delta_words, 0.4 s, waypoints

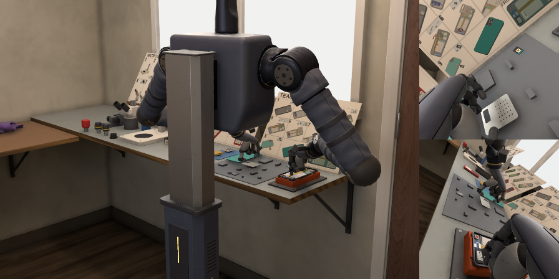R 295 601 1818, -14 95 29, -39 -32 86, 0, tips 21 44 80, 17 48 125, 6 43 74, -10 40 66, -22 39 60. L 160 629 2066, 2 100 3, -72 4 -69, 33, tips 15 -14 109, 15 -79 109, 6 -44 74, -10 -40 66, -22 -39 59. Base. Camera 1479, 0 25 97, 100 1 0

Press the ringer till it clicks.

R down 3t500500500i500500500m500500500r500500500l500500500 L right 1 down 4 near 1 tipaway 0t500500500i500500500m500500499r500500500l500500500 B500500500
